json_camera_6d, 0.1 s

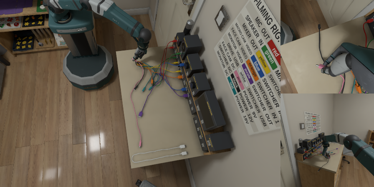R -36 -237 1109, -58 57 58, 60 -18 78, 0, tips 12 37 125, 16 56 126, 6 45 64. Base. Camera 996, 4 -38 -92
{"arm": {"position": [-0.036, -0.237, 1.109], "rotation": [-0.549, -0.803, 0.232, 0.599, -0.184, 0.779], "gripper": 0.000, "thumb": [0.012, 0.037, 0.125], "index": [0.016, 0.056, 0.126], "middle": [0.006, 0.045, 0.064]}, "base": [0.000, 0.000, 0.000]}

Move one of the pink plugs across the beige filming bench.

{"arm": {"position": [-0.056, -0.242, 1.105], "rotation": [-0.647, -0.759, 0.074, 0.456, -0.307, 0.836], "gripper": 0.000, "thumb": [0.018, 0.062, 0.115], "index": [0.021, 0.031, 0.115], "middle": [0.006, 0.045, 0.064]}, "base": [0.000, 0.000, 0.000]}
